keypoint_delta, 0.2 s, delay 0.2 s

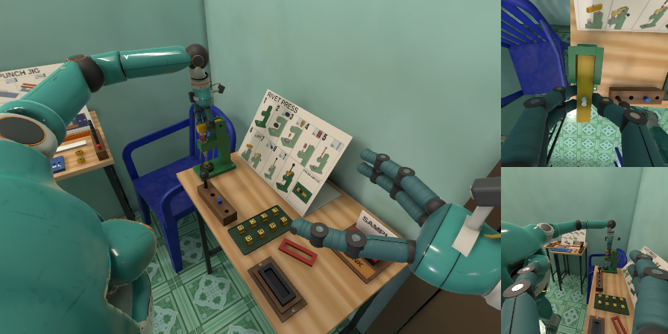R 110 217 218, -71 7 70, 70 -3 71, 126, tips 0 -75 146, 12 74 147, -12 74 147. L -154 461 795, 1 100 5, 53 4 -85, 15, tips 0 16 145, 12 -16 147, -12 -16 146. Base. Camera 670, 0 63 77, 100 0 0

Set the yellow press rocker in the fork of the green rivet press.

R500500500 L500498499506500491495499509t500506500i500493500m500493500 B500500500
